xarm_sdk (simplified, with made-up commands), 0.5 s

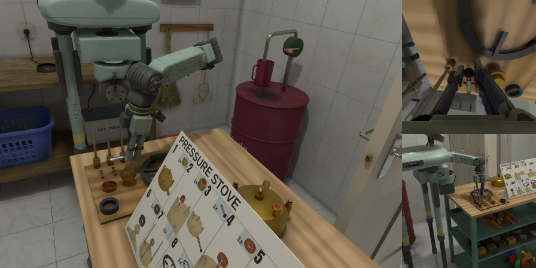R 492 -19 73, -10 -17 -98, 99 4 -11, 20. Base. Camera 1225 -196 563, -76 43 -49, 46 89 7
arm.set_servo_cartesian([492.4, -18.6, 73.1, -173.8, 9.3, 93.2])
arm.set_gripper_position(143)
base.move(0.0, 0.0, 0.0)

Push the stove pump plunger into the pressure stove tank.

arm.set_servo_cartesian([517.0, 99.7, 97.8, -178.1, 9.1, 101.5])
arm.set_gripper_position(1)
base.move(0.0, 0.1, 0.0)
